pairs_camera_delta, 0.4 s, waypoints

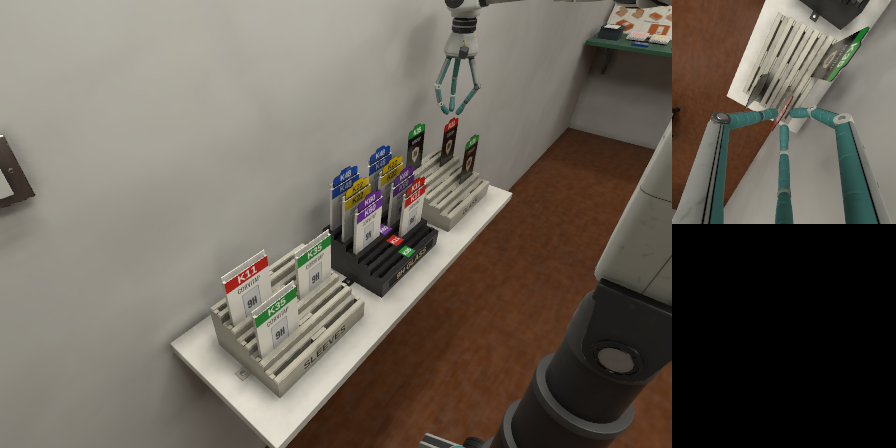R 330 -324 1147, 3 82 57, -76 -35 54, 21, tips 0 -17 199, 14 9 199, -14 9 199. Base. Camera 698, 0 -80 -60

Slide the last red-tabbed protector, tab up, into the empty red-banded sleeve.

position x=+5 y=+21 z=+27 rotation rx=+0.4 ry=+0.5 rz=-0.6 grip=-1 thumb thumb_x=+0 thumb_y=+0 thumb_z=+0 index index_x=-1 index_y=+0 index_z=+0 middle middle_x=+0 middle_y=+0 middle_z=+0 | base forward=+0 left=+0 turn_left=+0.0
